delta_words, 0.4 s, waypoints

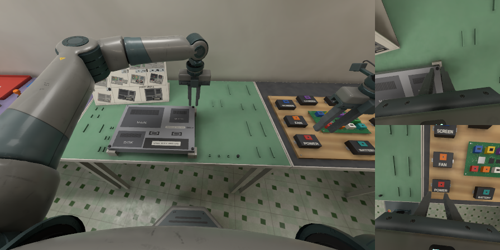R 515 408 309, 0 100 0, 99 0 -12, 40. L 29 462 506, 0 100 0, 100 0 -4, 22. Base. Camera 546, 0 78 62, 100 0 0

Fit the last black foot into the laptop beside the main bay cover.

L right 81 up 1 near 108 B500500500
